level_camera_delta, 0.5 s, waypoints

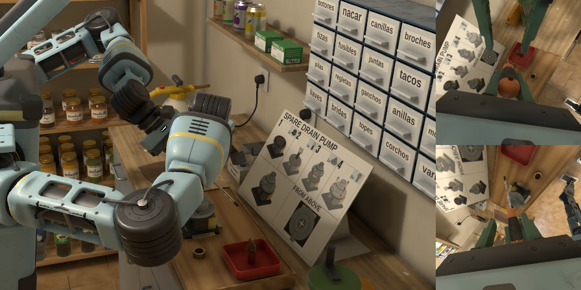R 3 572 1154, 1 81 58, -56 49 -67, 53. L -39 595 1196, 71 69 -11, -62 56 -55, 32. Base. Camera 877, 1 42 91, 100 -3 0

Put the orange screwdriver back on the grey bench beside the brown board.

R501543521499501501500 L500500500500500500468 B500500500
